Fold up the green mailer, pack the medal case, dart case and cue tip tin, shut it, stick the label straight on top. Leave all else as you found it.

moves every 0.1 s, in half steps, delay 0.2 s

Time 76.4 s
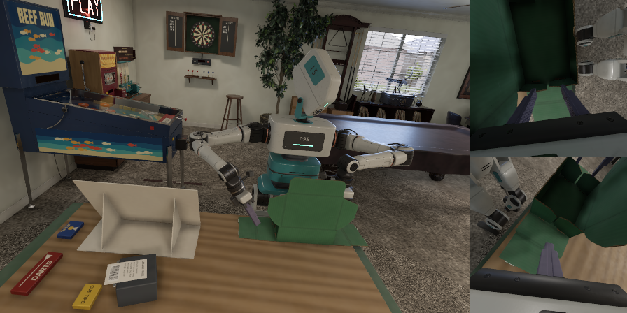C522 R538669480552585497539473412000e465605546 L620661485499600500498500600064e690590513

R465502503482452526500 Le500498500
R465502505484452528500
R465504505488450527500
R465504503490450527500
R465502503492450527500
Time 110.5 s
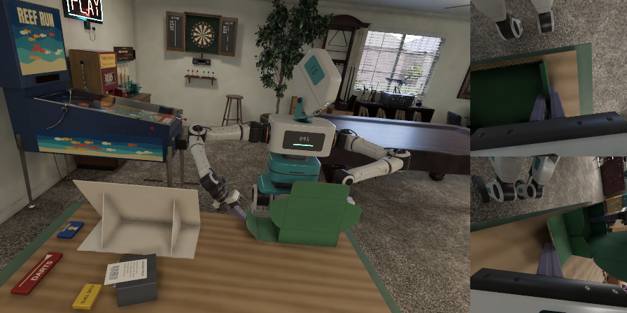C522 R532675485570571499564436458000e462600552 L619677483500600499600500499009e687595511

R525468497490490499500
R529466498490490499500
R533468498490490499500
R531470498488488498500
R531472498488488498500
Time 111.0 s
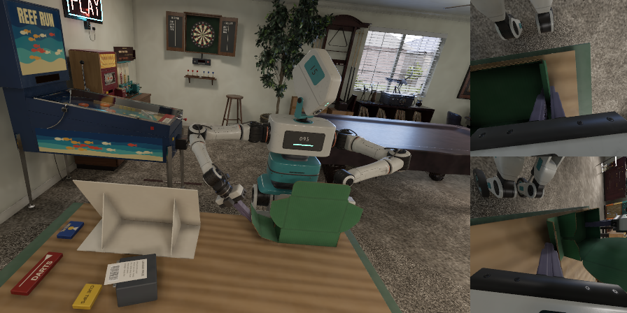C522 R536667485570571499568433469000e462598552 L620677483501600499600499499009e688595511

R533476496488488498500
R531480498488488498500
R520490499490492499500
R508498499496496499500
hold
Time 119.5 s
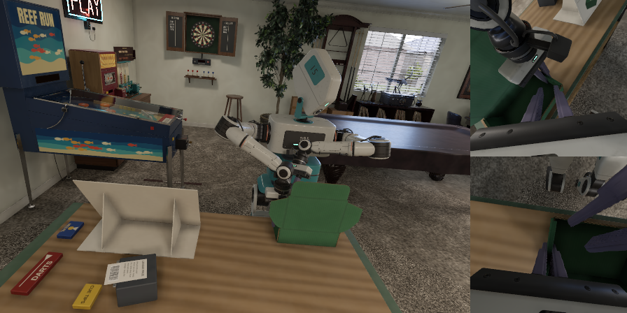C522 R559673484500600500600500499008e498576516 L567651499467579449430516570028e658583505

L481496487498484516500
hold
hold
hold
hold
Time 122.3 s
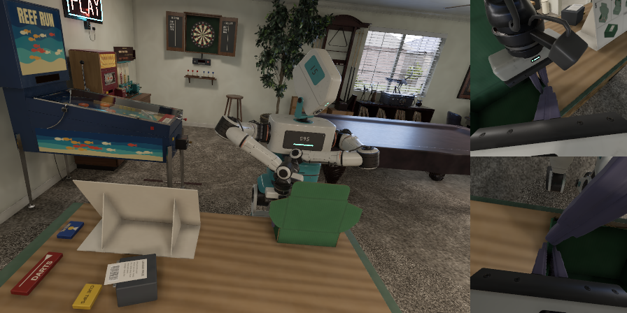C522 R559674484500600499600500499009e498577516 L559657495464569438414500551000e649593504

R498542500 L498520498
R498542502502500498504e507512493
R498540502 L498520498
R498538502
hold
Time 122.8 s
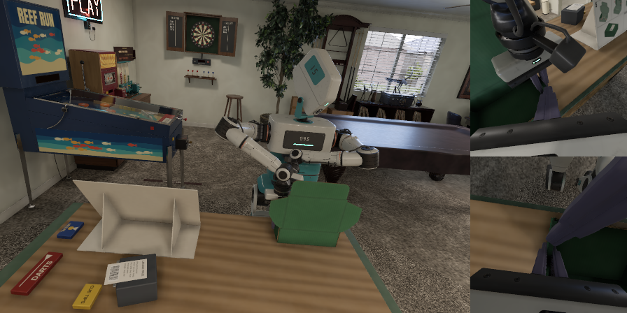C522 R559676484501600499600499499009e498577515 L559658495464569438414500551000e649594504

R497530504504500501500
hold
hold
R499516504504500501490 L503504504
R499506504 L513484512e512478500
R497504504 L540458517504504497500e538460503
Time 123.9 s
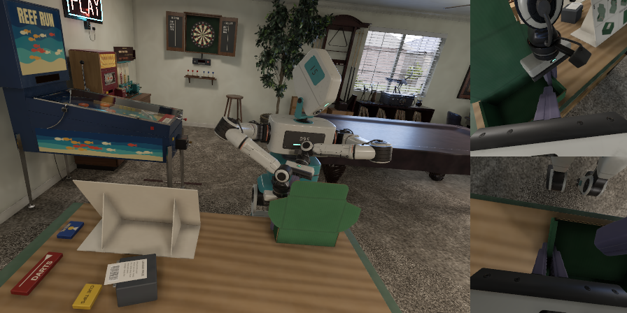C522 R557677483500600499600500500009e497578516 L573648498463573442417503556000e665585506

R444506462 L621494504507540475500e644482586
R443506462 L621494504507542477500e630496598
R443506462 L619494504509544479500e617512604
R443506462 L618494506509544481500e597520606
R443506462 L618494506508544483500
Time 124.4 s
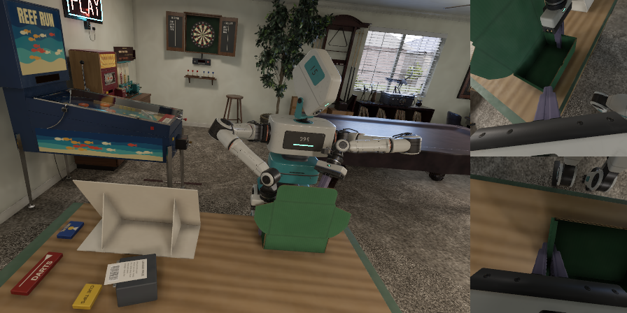C522 R542677472501600499600499499009e490580519 L606645497462583459444514581000e706580526

R446506465 L621494504508544483500
R467506477 L621492504508546485500
R487506492 L621492504508546485500
L623492504510546487500
L614494505510544489500
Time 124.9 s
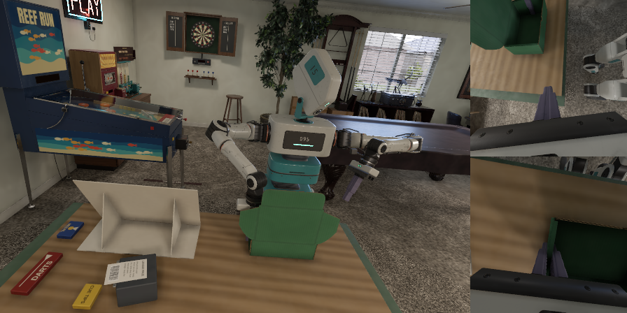C522 R529677463501600499600499499009e488583520 L641642499463591483489514598000e727589556

L570496505507528493500
L524500501503510496500
L504502499
hold
R498504502502500500521 L494500497500498498540
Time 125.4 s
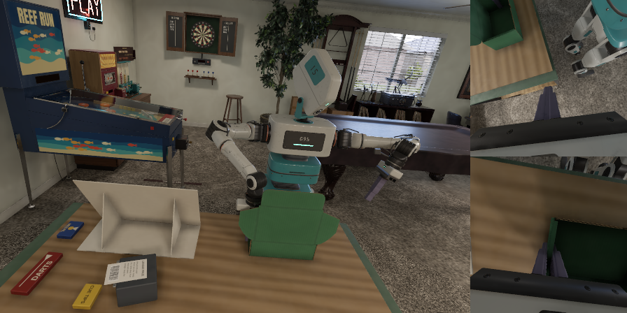C522 R529677463500600499600500499009e488583520 L660641500465594497515509598000e729591560

L466496483502494500540e488480470
L436490469504492503540
L422488463503490504540
R498500500 L426490468503490506540
R502478500 L454494482501494504540
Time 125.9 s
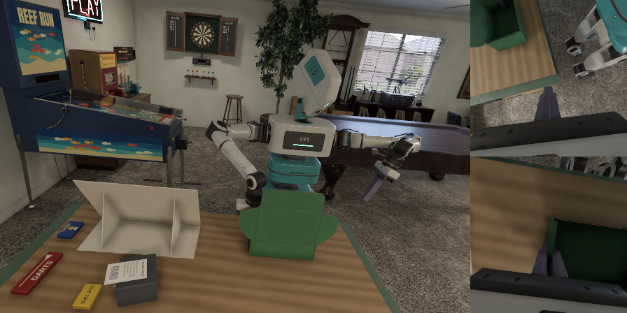C522 R529677463500600499600500500009e487583521 L653640496465594497511508599000e726588554

R502454500 L487498494500498502540
R504428503e498464512 L500500498500498502540
R511410510 L500500500500500500540
R523402523502504500500 L500500500498500500527
R535406539502510498500
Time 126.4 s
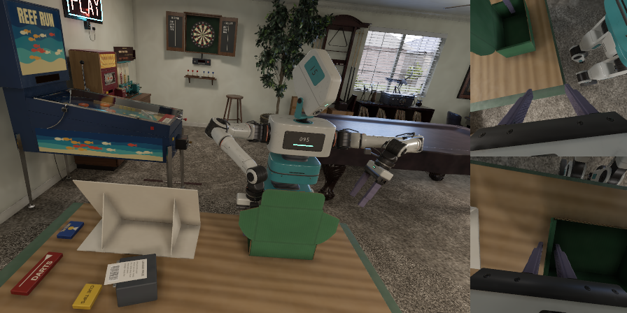C522 R529665463500600500600500499030e487577523 L643638492463593497506506600103e722585545

R544426548501524494500 L500500500500500500500
R542452550501540490500e486472526
R531474540504550486500e482482526
R520486531506554485500e478494525
R513490524506554485500e476500525
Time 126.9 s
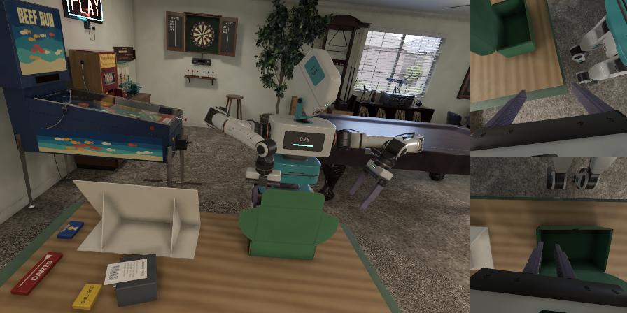C522 R538646473504600499598496481030e485569529 L643638492463593496506506600120e722585546

R511490524506554485500e476502525
R513490524508554485500e476502525
R513492524510554485500e478502525
R513492524512552483500e478502525
R513490524512552483500
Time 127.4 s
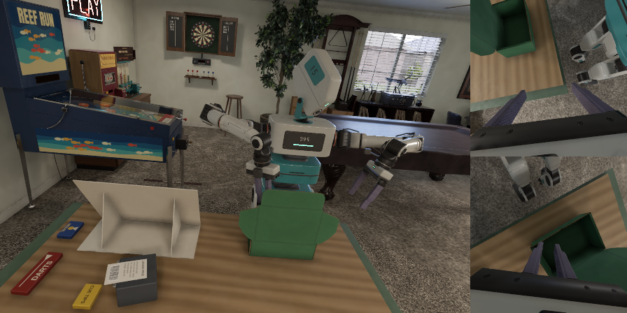C522 R543643481518598499575486435030e479568536 L643638492463593496506506600120e722585545

R513490524514552484500
R511490524516552486500
R513490526516550486500
R511490524516546486500e476522525
R506494513510530489500
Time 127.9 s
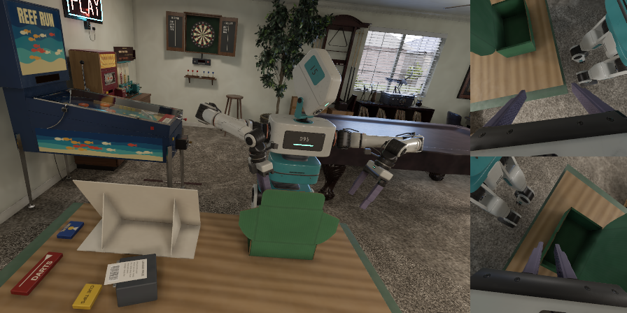C522 R546640487531595498531488406030e473569543 L643639492463593496506506600120e722585546

R501498504504510497500 L500500500
hold
hold
hold
hold
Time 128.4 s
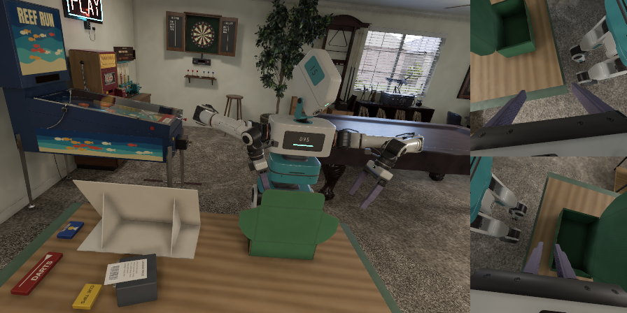C522 R548638491537593497508494401030e470572546 L643639492463593496506506600120e722585546

hold
R502500502
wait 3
B500500498
B499500491
B497500482
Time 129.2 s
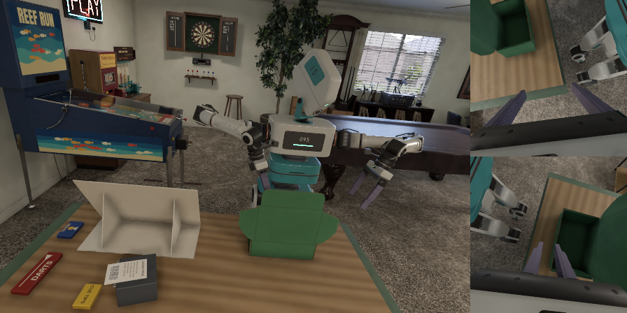C522 R548639491537593497509494401030e470572546 L643639492463593496506506600120e722585546

B495500473
R498500502 B494500464
L498500500 B492500456
B491501448
R498500502 B490501441
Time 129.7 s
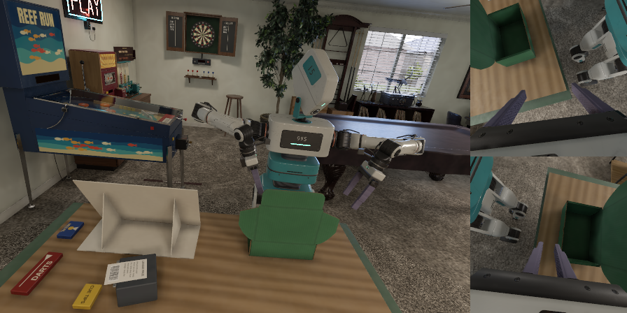C522 R538639498537593494499494400030e466572558 L633639490463593500516506599120e718585537

B489501435
R498500500500502500500 L498500500 B488500430
B488501426
B488501423
R502500500 B487501421
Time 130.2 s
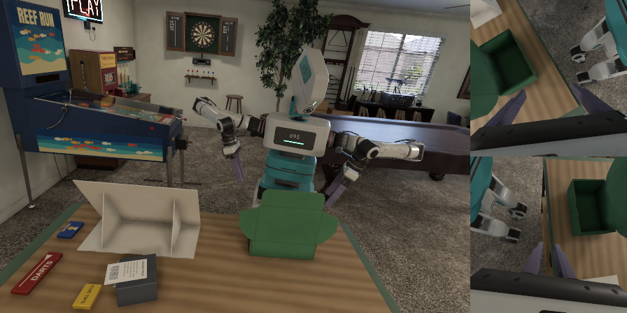C522 R517639521534593485474494404030e462573595 L607639489464593509539506592120e702585516

B486501420
R500500502 B486501420
B487501422
B488501424
B488501428
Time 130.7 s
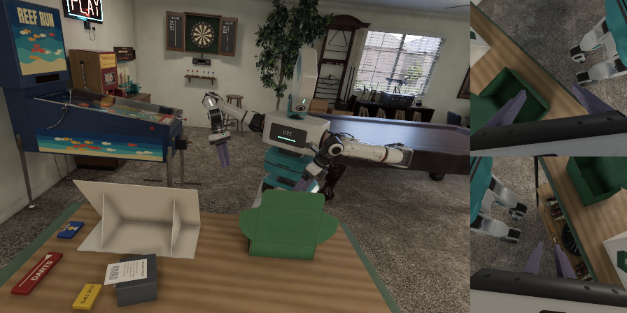C522 R500639555528593475446494416030e470573642 L576639498468593520565506576120e675585494

B489501432
B489500438
R500500498 B491500444
B492500451
L500500498 B493501459
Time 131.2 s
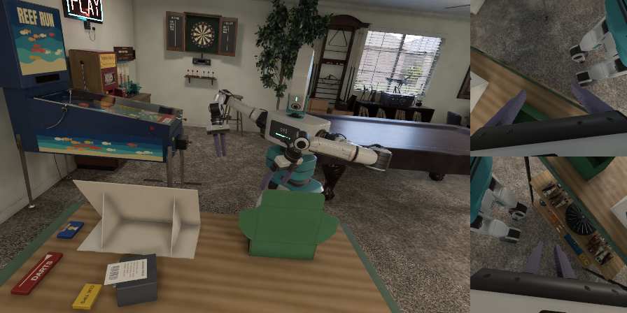C522 R494639587521593468426494433030e488573680 L553639512475593527582506556120e646585483

R500500498 B494500468
L502500498 B496500477
R500500498500498500500 B498500486
L502500498 B500500494
R500500498 B504500496
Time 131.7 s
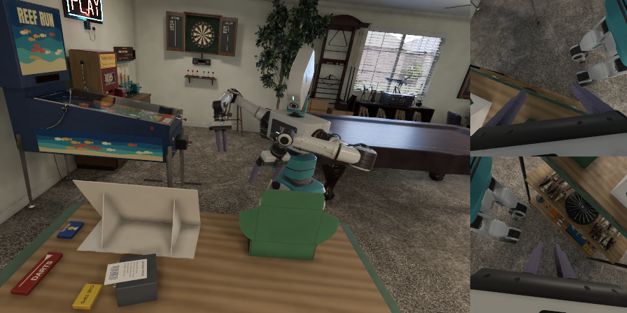C522 R494639603516593466418494443030e502573698 L543639521478593530589506545120e630585480

B510500491
B517500483
B524499475
L496500501 B531499469
R498502502 B537499463
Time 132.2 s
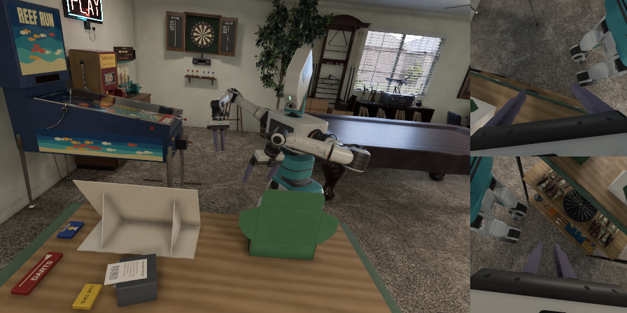C522 R489638605515593466416493446030e501573699 L535638521479593531591507541120e622585477

B542499458
B548498452
B553497447
B557497443
B560497439
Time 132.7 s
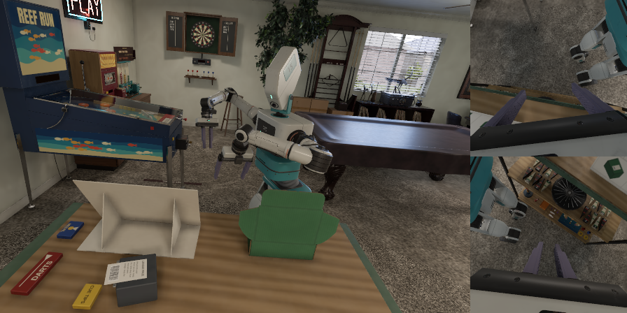C522 R469638613509593464409493460030e496573705 L500638524484593534596507526120e582585467

B564496436
R500500502 B567496433
L498502502 B569495431
B570495429
B571495428
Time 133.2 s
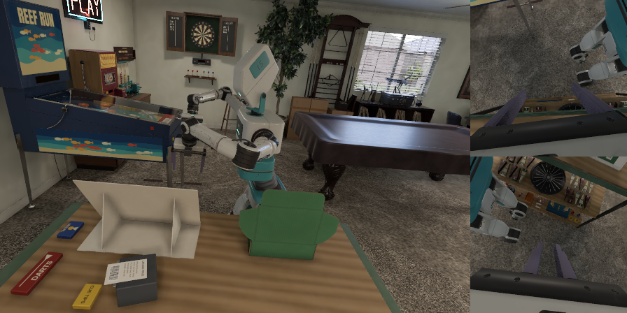C522 R437639636499593462401493486030e488573717 L443639540494593537600506500120e502585464

B571496428
B571496429
B570495430
B568495432
B565496435
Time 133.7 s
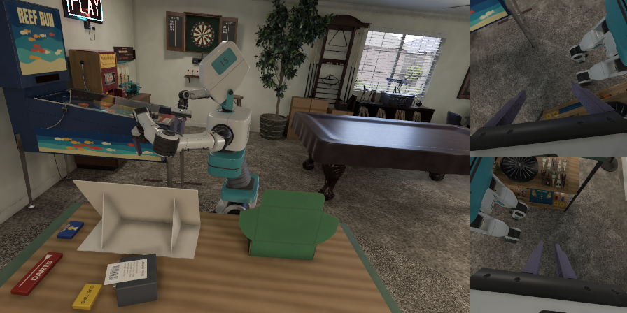C522 R415639662490593464401493510030e485573727 L398639568504593537597506475120e443585478

B562497438
B559497441
B555497445
B550498450
B544498455
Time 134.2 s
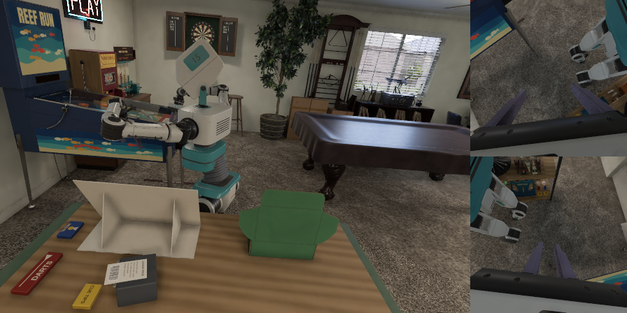C522 R401639693482593467406494534030e484573739 L361639606513593535588506453120e381585508

B539498460
R500500498 B533499467
L500498498 B527500473
B520500480
B513500486
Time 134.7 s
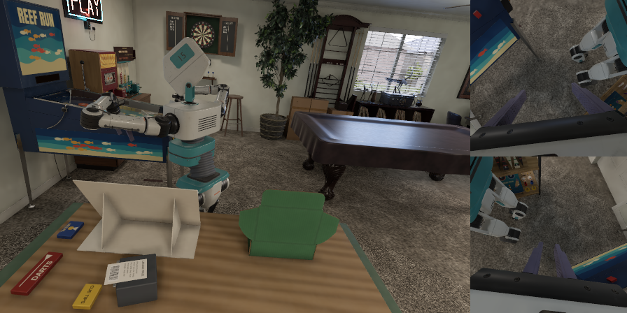C522 R395639714477593470412494548030e485573748 L343639634518593533579506440120e346585537

R500498498 B507500493
R500498498 B503500500
L500500498 B503500507
B505500513
B509500519
